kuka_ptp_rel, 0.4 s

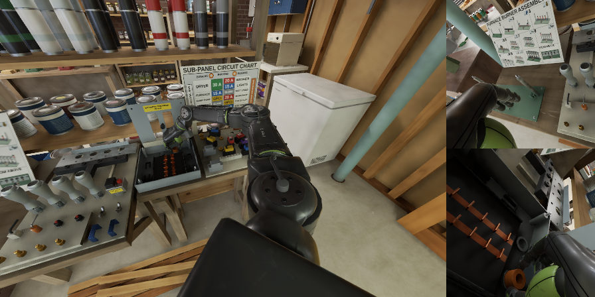R joints 80 67 -89 69 111 -49 -55, 559 -466 867, 12 -15 -98, 73 69 -2, 12, tips 16 28 124, 16 65 125, 6 45 63, -10 43 56, -22 42 51. L joints 102 30 -68 84 68 -96 49, 574 138 1146, 0 0 -100, -100 0 0, 96, tips 15 12 123, 21 -106 124, 4 -106 125, -13 -107 122, -28 -104 102. Torso joints 377. Base. Head -61 40. Camera 64 -76 1355, 37 -67 -64, -88 -48 0

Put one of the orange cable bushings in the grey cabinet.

R: PTP_REL {A1 0.12, A2 0.17, A3 0.01, A4 0.32, A5 -0.17, A6 -0.03, A7 0.23}
R: GRIP(16.1)
R: SET_thumb({thumb_x -0.1, thumb_y -3.3, thumb_z 0.1})
R: SET_index({index_x 0.0, index_y 3.1, index_z -0.2})
R: SET_middle({middle_x 0.0, middle_y -0.5, middle_z 2.0})
R: SET_ring({ring_x 0.0, ring_y -0.6, ring_z 1.0})
L: PTP_REL {A1 0.01, A2 0.14, A3 0.05, A4 0.22, A5 0.04, A6 -0.05, A7 0.07}
